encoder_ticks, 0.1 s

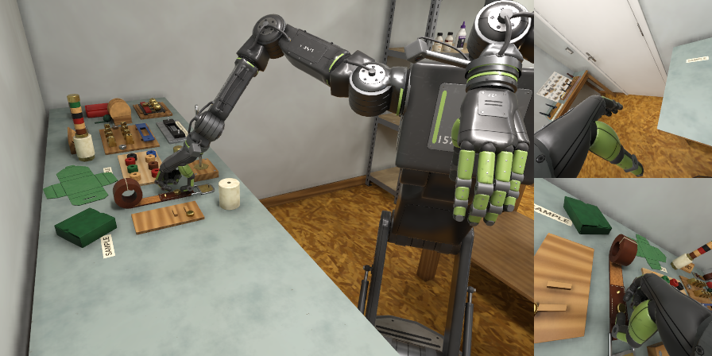R joints 53 123 -104 101 44 -28 95, 118 -716 870, -1 0 -100, 27 -96 -1, 12, tips 18 28 106, 17 66 108, 6 43 74, -10 40 66, -21 39 60. L joints 115 8 -86 102 79 -95 93, 421 -65 1149, 0 0 -100, -100 0 0, 96, tips 15 12 123, 21 -106 124, 4 -106 125, -13 -107 122, -28 -104 102. Torso joints 432. Base. Camera 941 -175 1400, -85 -28 -45, -32 95 1
2656,3445,861,3201,2550,1727,3132,12,18,28,106,17,66,108,6,43,74,-10,40,66,-21,39,60,3358,2143,1073,3214,2948,968,3109,96,15,12,123,21,-106,124,4,-106,125,-13,-107,122,-28,-104,102,432,0,0,2048

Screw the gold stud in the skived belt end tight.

2660,3443,857,3199,2547,1725,3137,7,18,33,106,18,61,108,6,43,74,-10,41,65,-21,39,60,3358,2144,1073,3214,2948,968,3109,96,15,12,123,21,-106,124,4,-106,125,-13,-107,122,-28,-104,102,432,0,0,2048
